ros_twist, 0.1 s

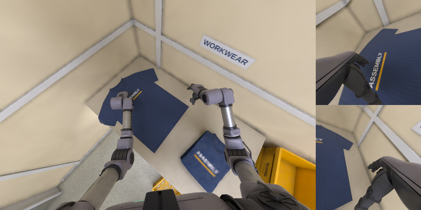R 514 -275 239, 0 1 -100, 100 -1 0, 96, tips 15 -12 123, 26 105 124, 5 106 125, -16 106 122, -40 102 103. L 590 201 103, 0 0 -100, -100 0 0, 96, tips 15 12 123, 26 -105 124, 5 -106 125, -16 -106 122, -40 -102 103. Base. Camera 215 -6 900, 36 -4 -93, -11 -99 0

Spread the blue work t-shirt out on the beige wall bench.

right_twist: {linear: {x: 0.000, y: 0.000, z: 0.000}, angular: {x: 0.00, y: 0.00, z: 0.00}}
right_gripper: {position: 0.096}
right_thumb: {thumb_x: 0.000, thumb_y: 0.000, thumb_z: 0.000}
right_index: {index_x: 0.000, index_y: 0.000, index_z: 0.000}
right_middle: {middle_x: 0.000, middle_y: 0.000, middle_z: 0.000}
right_ring: {ring_x: 0.000, ring_y: 0.000, ring_z: 0.000}
right_little: {little_x: 0.000, little_y: 0.000, little_z: 0.000}
left_twist: {linear: {x: 0.000, y: 0.000, z: 0.000}, angular: {x: 0.00, y: 0.00, z: 0.00}}
left_gripper: {position: 0.096}
left_thumb: {thumb_x: 0.000, thumb_y: 0.000, thumb_z: 0.000}
left_index: {index_x: 0.000, index_y: 0.000, index_z: 0.000}
left_middle: {middle_x: 0.000, middle_y: 0.000, middle_z: 0.000}
left_ring: {ring_x: 0.000, ring_y: 0.000, ring_z: 0.000}
left_little: {little_x: 0.000, little_y: 0.000, little_z: 0.000}
cmd_vel: {linear: {x: -0.046, y: 0.101}, angular: {z: -0.27}}
